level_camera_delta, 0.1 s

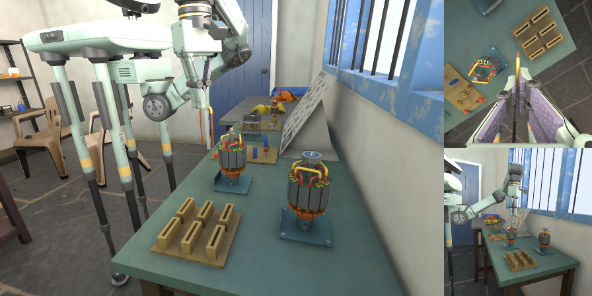R -47 79 481, 0 100 -2, -80 -1 -60, 3. Base. Camera 341, -2 37 93, 100 5 0

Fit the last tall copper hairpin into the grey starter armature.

R525500542502473499497 B500500500
